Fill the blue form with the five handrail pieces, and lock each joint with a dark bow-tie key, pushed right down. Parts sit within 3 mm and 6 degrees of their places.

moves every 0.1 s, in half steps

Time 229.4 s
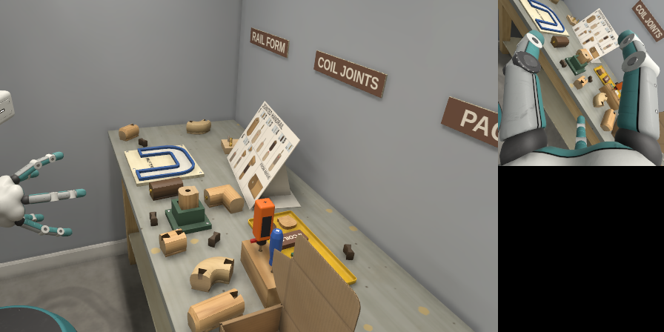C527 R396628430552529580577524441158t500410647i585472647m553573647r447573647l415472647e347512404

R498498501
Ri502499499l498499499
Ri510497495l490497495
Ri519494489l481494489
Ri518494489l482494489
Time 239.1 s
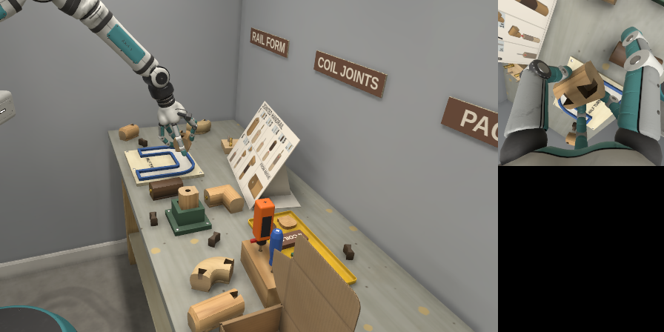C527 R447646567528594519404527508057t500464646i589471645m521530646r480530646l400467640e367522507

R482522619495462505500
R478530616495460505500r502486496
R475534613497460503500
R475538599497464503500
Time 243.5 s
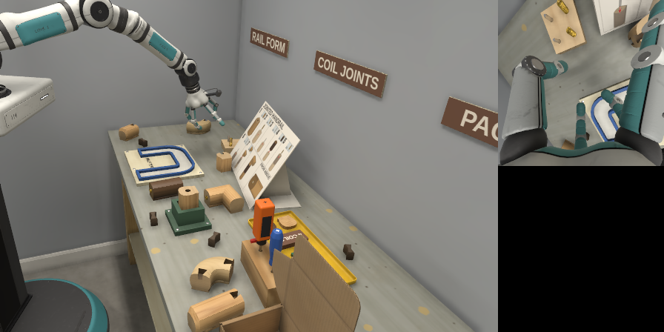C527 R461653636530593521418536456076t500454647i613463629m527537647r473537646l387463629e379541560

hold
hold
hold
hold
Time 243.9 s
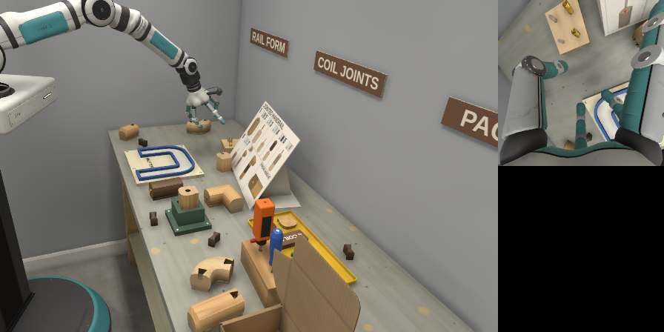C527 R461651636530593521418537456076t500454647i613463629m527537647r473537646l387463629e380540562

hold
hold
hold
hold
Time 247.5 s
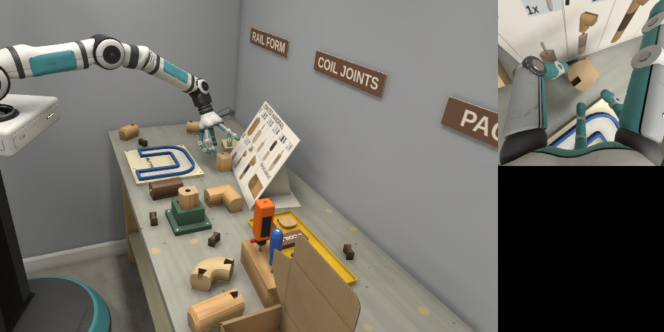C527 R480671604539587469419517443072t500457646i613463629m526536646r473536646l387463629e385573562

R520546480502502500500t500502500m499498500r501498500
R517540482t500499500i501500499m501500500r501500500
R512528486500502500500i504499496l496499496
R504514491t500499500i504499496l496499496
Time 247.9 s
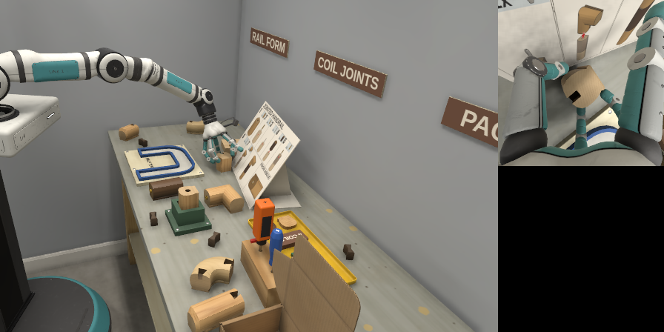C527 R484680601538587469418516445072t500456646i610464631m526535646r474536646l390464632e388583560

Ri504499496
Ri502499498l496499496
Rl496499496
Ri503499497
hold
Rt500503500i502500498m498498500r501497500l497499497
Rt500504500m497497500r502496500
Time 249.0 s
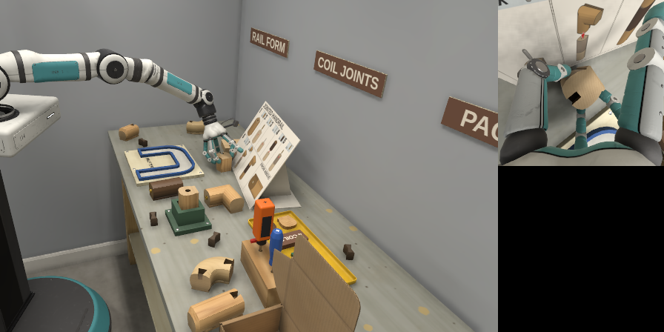C527 R484680601538587469418516445061t500462646i610465632m523532646r477532646l390464632e388584560

Rt500504500m498496500r499501500
Rt500499500m498496500
Rt500501500m499500500r500499500
Rt500510496i501499499m495494497r506491497l499499499
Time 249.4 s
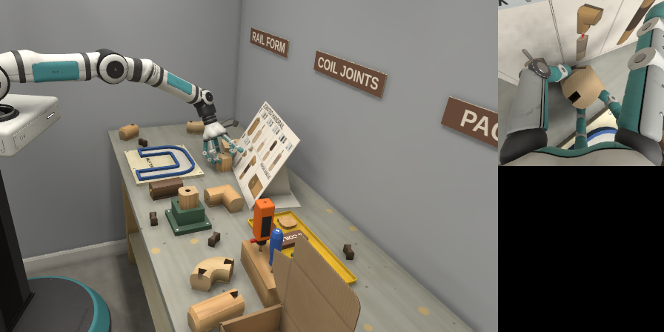C527 R484680601538587469418516445060t500462647i610464632m521529647r477532647l390464632e388584560

Rt500520492i498500502m491488494r511485494l502500502
Rt500525489i495501504m488483492r513482492l505501504
R497488497t500523490i493502506m489483492l507502506
R497470497i494502505r511482492l506502505
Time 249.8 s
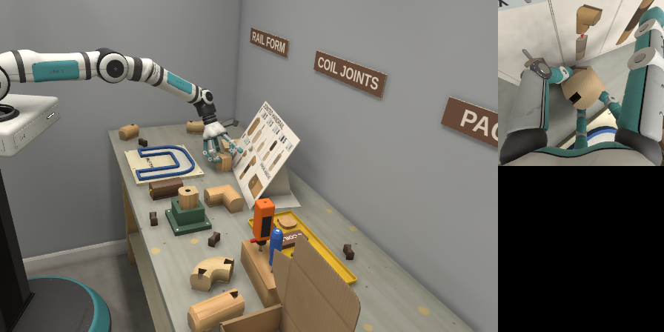C527 R484679601538587469418516445054t500466646i606465636m520529646r479530646l395465636e388583560

R496448501504500499500i494502505l506502505
R493430502512504501500m490482492
R489428510530512504500
R482442520554520508500
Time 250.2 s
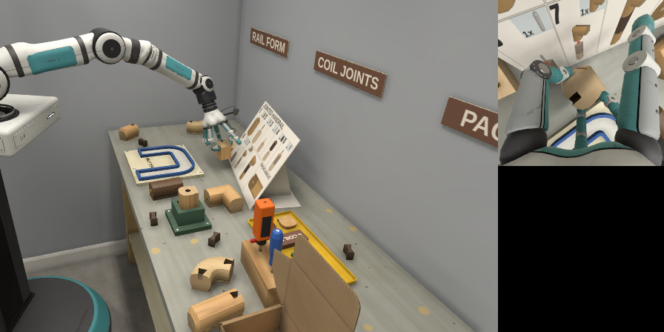C527 R482666604535592482415524453054t500466646i601467639m520529646r479530646l399467639e387567558

R470456536568528509500
R458462549572534508500
R446470565572540508500
R438478573567544511500
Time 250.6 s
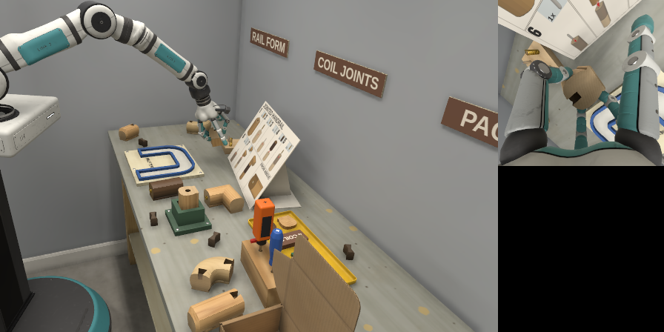C527 R472659617531592523406533494054t500466646i601467639m520528646r479530646l399467640e384547551

R440492571560546515500
R449508561551548517500
R462530542537538516500
R478552523520522509500
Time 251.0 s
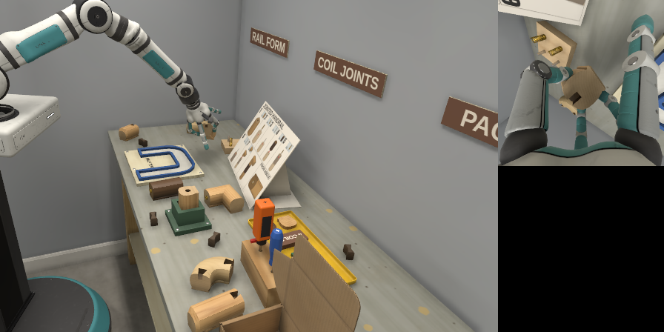C527 R463663629531585543407518532054t500466646i601467639m520528646r480530646l399467640e381544552

R490560508509510504500
R496552501i499501501m490482492r510481492l501501501
R497534497
R499514498
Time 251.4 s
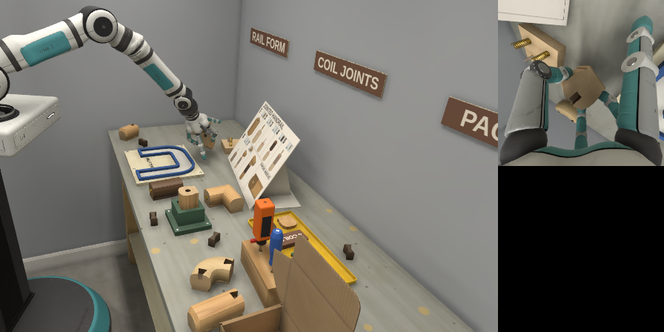C527 R462673630531584544408516535054t500465646i600468640m520528646r480530646l400468640e383551555

hold
hold
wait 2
R498510500499500504500
R499522504498500508500
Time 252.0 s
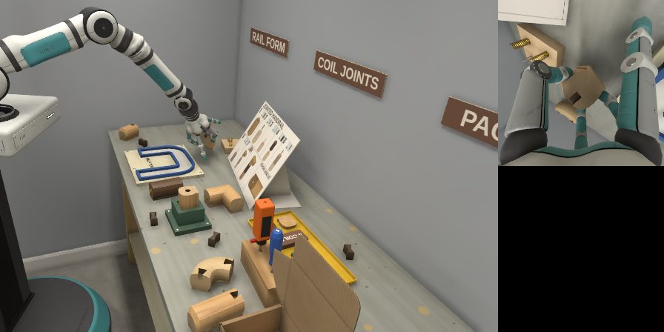C527 R462673630531584544408516535054t500465646i600468640m520528646r480530646l400468640e384552555

R498524501
R498514500
R497508497m491481492r509481492
R499504498
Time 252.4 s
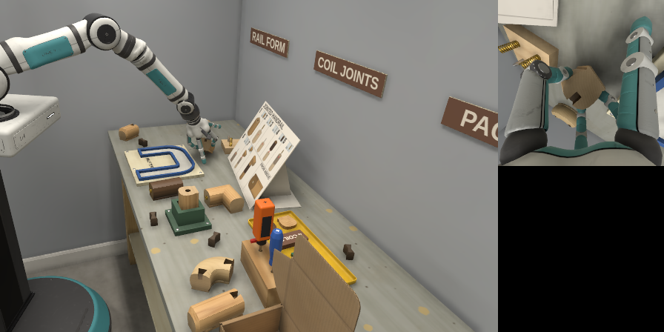C527 R462679631528586543407513535054t500465646i600468640m520528646r480530646l400468640e385556556

R499500498
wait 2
Rt500511496m495490497r505490497
Rt500501500m500499500r500499500
Rt500499500m500501500r500501500
Rm500501500r500501500
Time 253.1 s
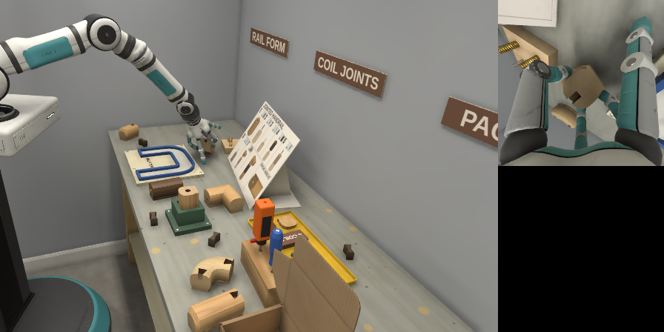C527 R462679631529586543407513535058t500463647i600468640m521529646r479531646l400468640e385557556

Rt500500499m501501499r499501499
Rr499501500
Rt500496500i501500499m503504500r497504500l499500499
Rt500490500i506498495m506507500r495506500l494498495
Rt500488500i509497493m506508500r494507500l491497493
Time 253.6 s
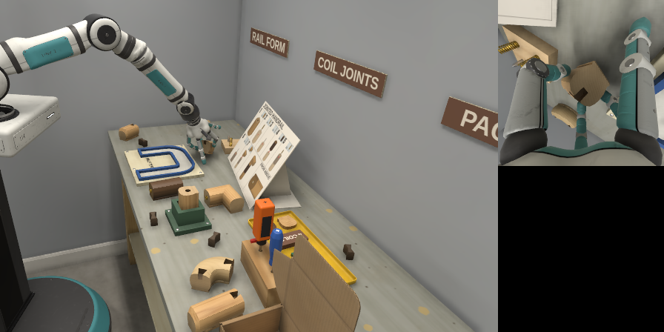C527 R462679631529586543407513535066t500459646i599468641m524533646r476534646l401468641e385557556

Rt500492500i509497493m505506500l491497493
R499498498
Ri507497493m501502501l493497493
R496490493i506498494l494498494
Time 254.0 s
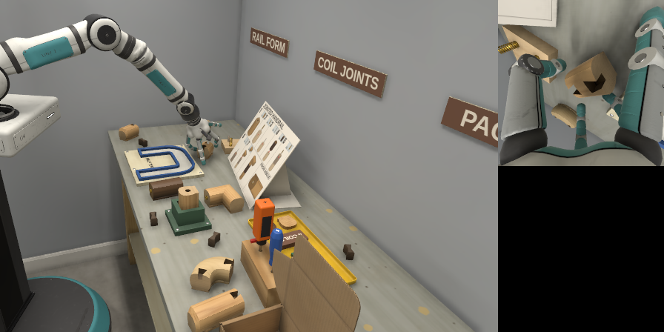C527 R462679631529586543407513535081t500451646i608465634m528539646r472539646l392465634e385557556

R489474485r499500500
R483454477
R475438469500498502500
R463430474495498503500
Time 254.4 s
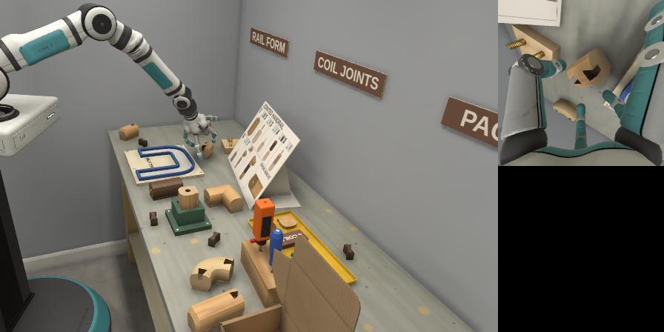C527 R460672628529586543407513535081t500451646i612464629m528540647r472539646l388464629e383547553

R447436489486496505500
R436442500480494505500
R443454506481496503500
R455466507485496500500
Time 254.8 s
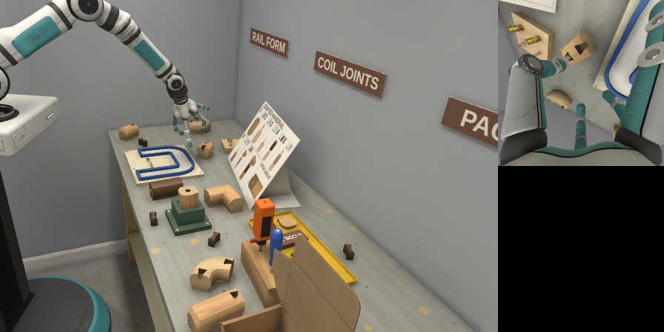C527 R449659626525590535406514531081t500451646i612464629m528540647r472539646l388464629e374535552

R472482503492498500500
R489492501496500501500
R496498499
hold
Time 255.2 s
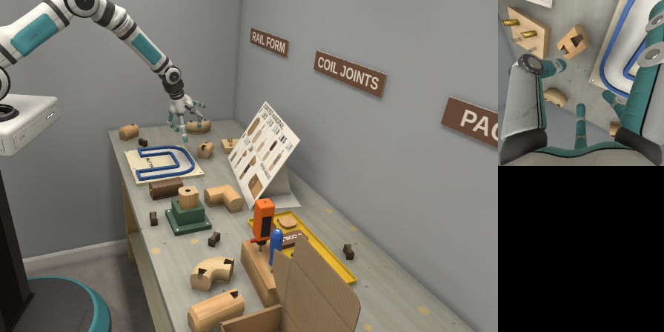C527 R444656627524592530405515529081t500451646i612464629m528540647r471539646l388464629e372533553

hold
B506499500
B517498500
B528498500
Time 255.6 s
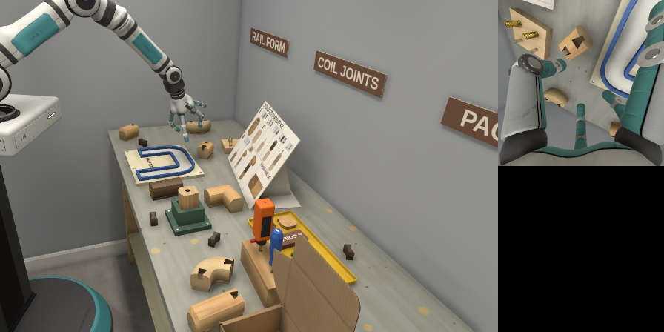C527 R445656626524592530405516529081t500451646i612464629m528540647r471539646l388464629e375533553

B536497500
B539497500
B538497500
B531497500
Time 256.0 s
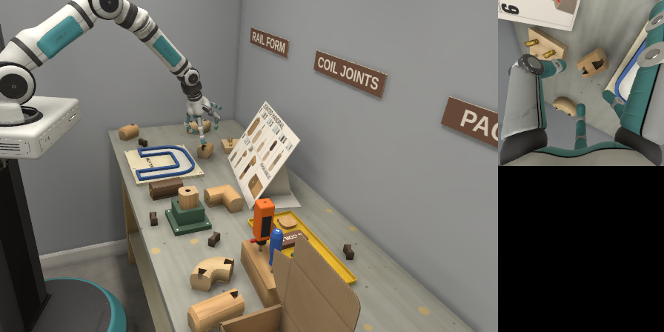C527 R464656625524592530405515529081t500451646i612464629m528540647r471539646l388464629e391533552

B521498500
B509499500
hold
hold
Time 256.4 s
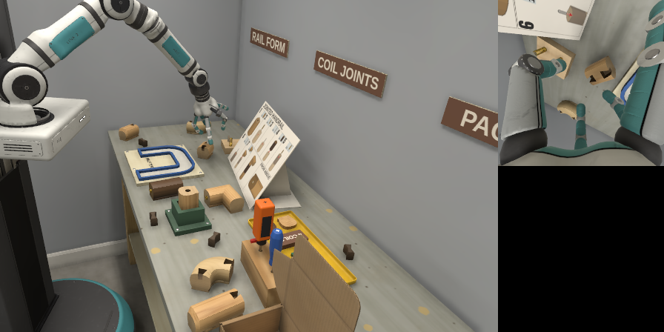C527 R469656625524592530405515529081t500451646i612464629m528540647r471539646l388464629e397533552

hold
hold
hold
hold
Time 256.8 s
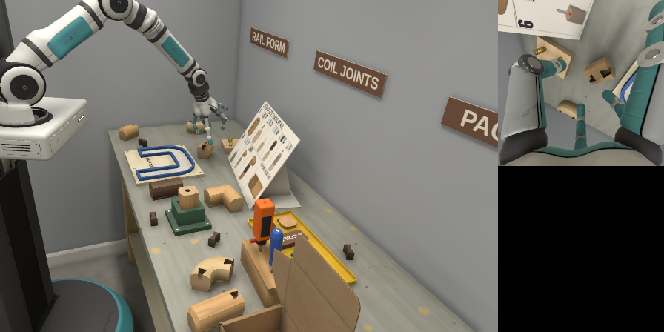C527 R469656625524592530405515529081t500451646i612464629m528540647r471539646l388464629e397533552

hold
R480500507491500504500
R463504517479498509500
R452510525467500508500
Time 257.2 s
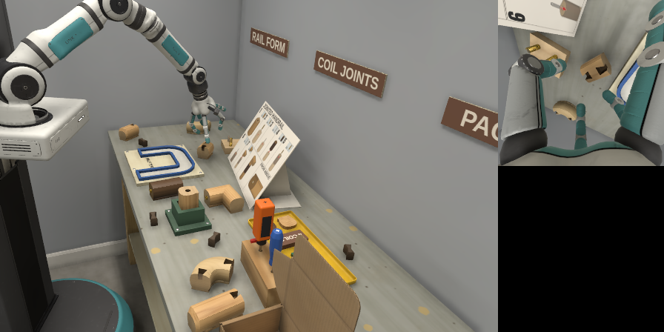C527 R465657627521595523405514527081t500451646i612464629m528540647r471539646l388464629e396535554

R452516525460504504500
R464528518463506501500
R482538508472504497500
R496542499486502498500
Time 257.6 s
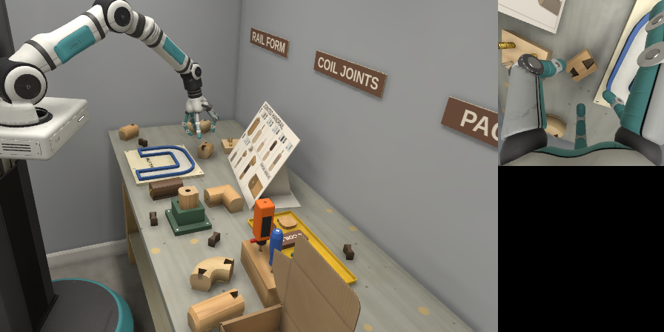C527 R458662630519598498405519526081t500451646i612464629m528540647r471539646l388464629e393545565

R501536496
R503520497
R500506498
hold
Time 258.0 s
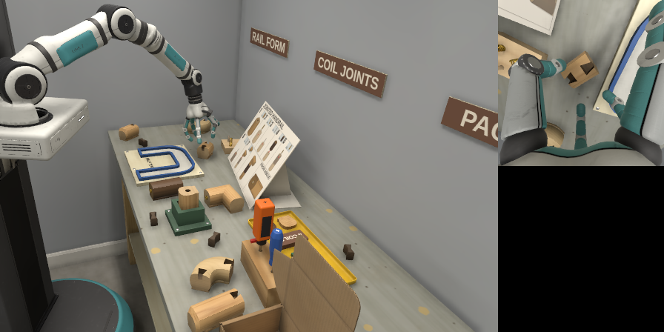C527 R458669630520598495405520526081t500451646i612464629m528540647r471539646l388464629e394550566

hold
hold
R502514499t500502501m499498500r501499501
R505532495t500504500i499500501m498496499r502497500l501500501
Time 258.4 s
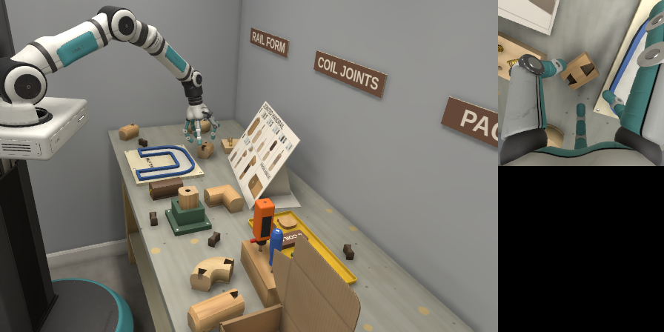C527 R459672630520598495405520525080t500452647i612464629m528539647r472539647l388464629e395551567

R510548494t500501500i500499500m499499500r501499500l499500500
R512552495500500498500t500501500
R509546496i501500500
R505532495
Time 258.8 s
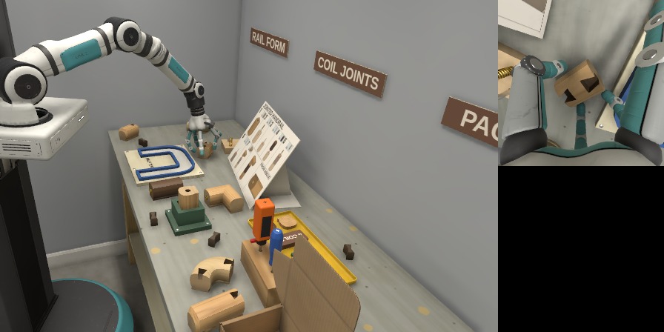C527 R461683629520598494406521525077t500453647i613463629m527538647r473538646l387464629e398559568

R501514496
R499502498
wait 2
R499498498t500503500m498497500r502497500
Rt500505500m497496500r503496500
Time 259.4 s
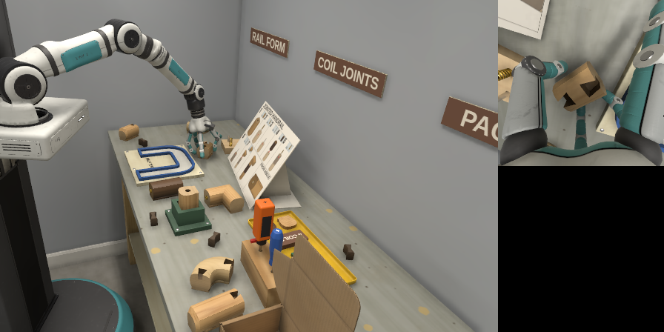C527 R462684629520598495406521525076t500454647i613463629m527538647r473537646l387464629e398561569

Rt500505500m497496500
Rt500505500m497496500r503496500
Rt500505500m497496500r503496500
Rt500505500m497496500r503496500
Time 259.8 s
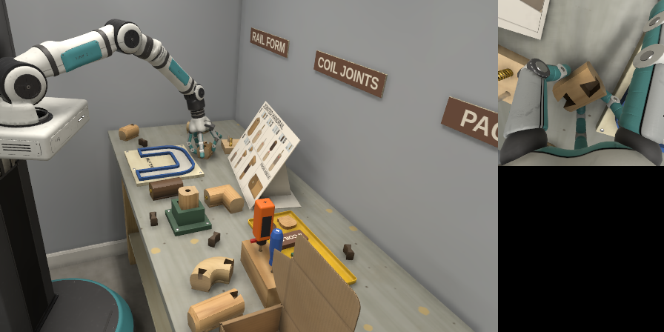C527 R462684629520598495406521525063t500461647i613463629m523532647r477532646l387464629e398561569

Rt500505500m497496500r503496500
Rt500501500m500499500r500499500
Rt500507497i498500502m497494498r503495498l502500501
Rt500514495i495501504m493489496r507490496l505501504
Rt500518492i494502505m491486494r509487494l506502505
Ri494502505l506502505
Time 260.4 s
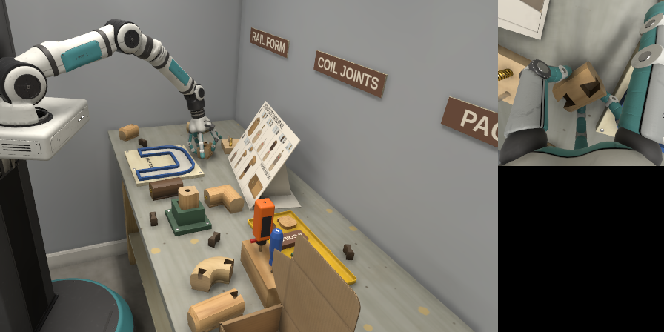C527 R462684629520598495406521525057t500463646i609464633m521530647r479530646l391464632e398561569

R499488498t500518493i494502505m492486494r507487495l506502505
R499472498i494502505l506502505
R497452497500498500500i494502505l506502504
R495432497500496500500i494502504l506502504
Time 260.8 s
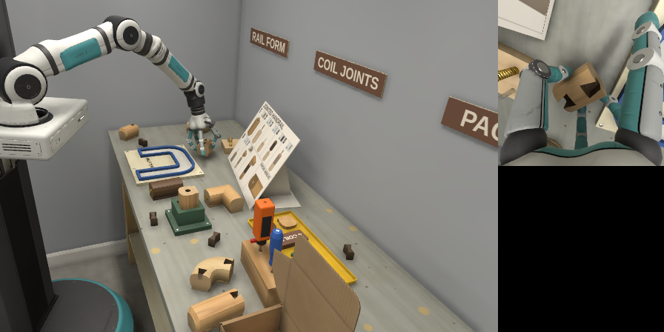C527 R462679629520598495405521525057t500464646i603467638m520531646r480530646l398467638e397557568

R485426486504484499500i495502503m493485495r506486496l506502504
R465434466509462498500i498501502m494485495l507502504
R449440448509448498500i496501502r505486495l507502504
R434446436504444499500
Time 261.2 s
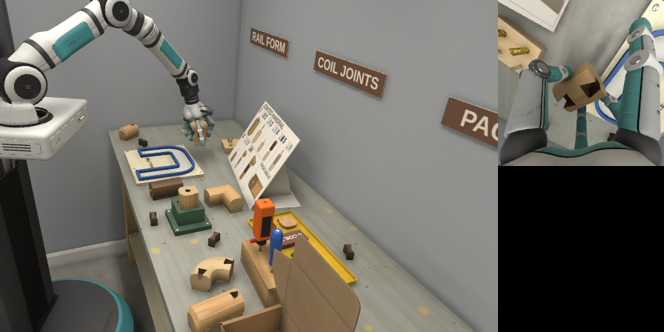C527 R457666625521598503403521507057t500464646i598468641m520530646r480530646l404469642e392537559

R427460432498444500500i497501502l505502503
R428482434492446500500i497501502l504501502
R440508445490454499500
R466538471492474500500i499500500r504486495
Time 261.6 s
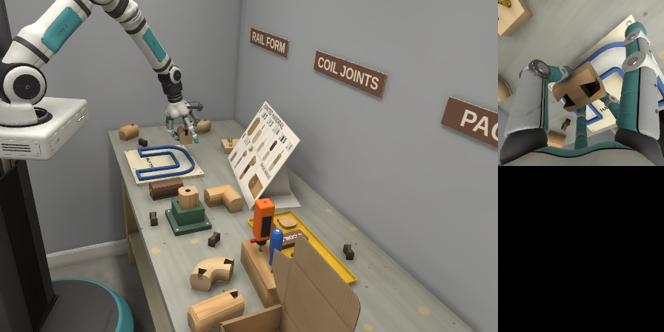C527 R442660611520598510408522466056t500464646i594469643m520530646r480530646l410471645e385523551

R488554491
R497552497
R499536496500500500500i498501501m495485494
R499516498
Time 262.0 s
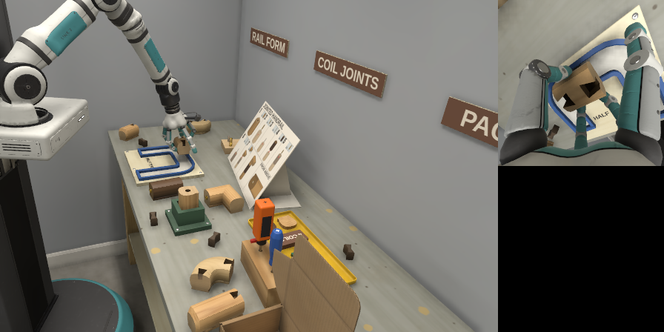C527 R439672609519598508411521459056t500463646i593469643m520530646r479530646l411471645e388529555

hold
hold
R499498498i498501501m496485495r504486495
hold
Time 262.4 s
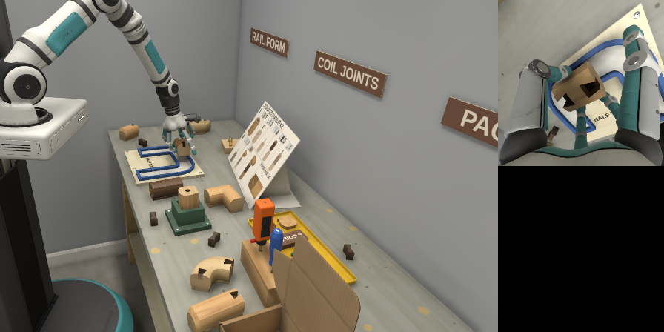C527 R439673608519598508411521459056t500463646i591471645m520530646r479529646l411471645e388529555

hold
hold
R498506500502498500500
R498518500501498502500i499500500m497484495r503486495
R499520498
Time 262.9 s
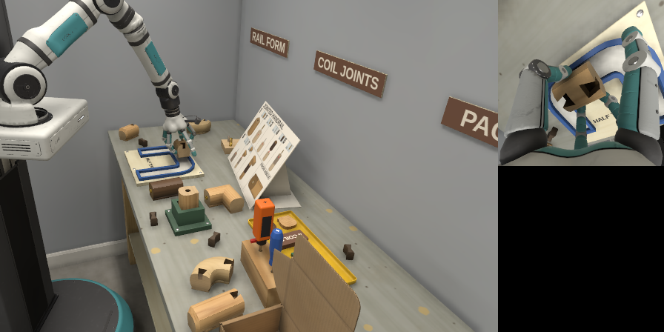C527 R439675609518598509411520458056t500463646i590471645m520530646r479529646l411471645e389531556

R499518498
R498514500
R496514499
R497512497
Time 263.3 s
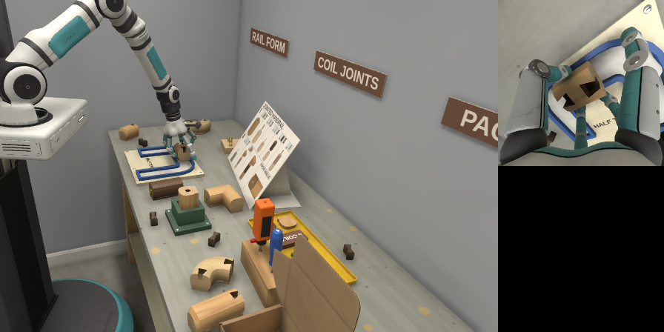C527 R439678609518598509411520458056t500463646i589471645m521529646r479529646l411471645e391534558

R499508498
Rm497484495r502485496
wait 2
Rt500510497m498492498r501493498
Rt500501500m500500501r500500499
Rt500499500m500501500r500501500
R499500498m501500500
